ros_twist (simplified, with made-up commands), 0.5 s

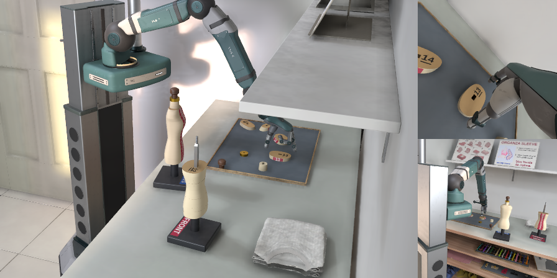R 624 283 53, 2 -2 -100, 89 46 1, 64, tips 15 -7 124, 15 100 125, 7 43 74. Base. Camera 1542 -1178 861, -60 68 -42, 74 67 3

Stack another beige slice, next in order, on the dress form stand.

twist: {linear: {x: -0.003, y: 0.011, z: -0.046}, angular: {x: 0.08, y: 0.06, z: -0.13}}
gripper: {position: 0.063}
thumb: {thumb_x: 0.000, thumb_y: 0.000, thumb_z: 0.000}
index: {index_x: 0.000, index_y: 0.000, index_z: 0.000}
middle: {middle_x: 0.000, middle_y: 0.000, middle_z: 0.000}
cmd_vel: {linear: {x: 0.000, y: 0.000}, angular: {z: 0.000}}
